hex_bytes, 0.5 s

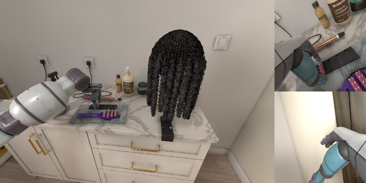R 582 -71 119, 20 58 79, 90 -42 9, 119, tips 21 -14 152, 30 130 154, 6 130 155. L -261 435 634, 0 100 0, 0 0 -100, 30, tips 21 -23 153, 21 -93 155, 9 -54 93. Base. Head 6 29. Camera 483, 0 48 88, 100 0 0

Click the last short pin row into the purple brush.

800800800800800800000800800800800800800800800800800800800800800800D6C7FF7A38008168667FC800800800800800800800800
